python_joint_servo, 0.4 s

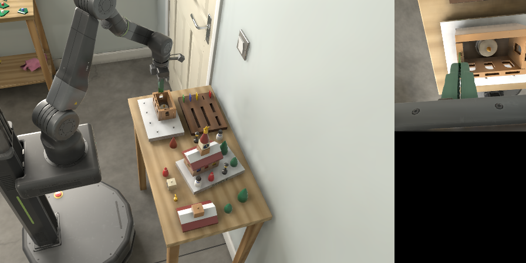R joints -36 42 89 0 49 36, 495 236 128, 0 0 -100, 0 -100 0, 2. Torso joints 471. Base. Camera 210 -938 1273, 24 59 -77, 95 -30 7
arm.servo_j([-0.628, 0.730, 1.553, 0.004, 0.859, 0.627])
arm.gripper.move(0.002)
torso.move(0.471)
base.move(0.000, 0.000, 0.000)

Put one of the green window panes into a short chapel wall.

arm.servo_j([-0.627, 0.780, 1.565, 0.004, 0.797, 0.626])
arm.gripper.move(0.003)
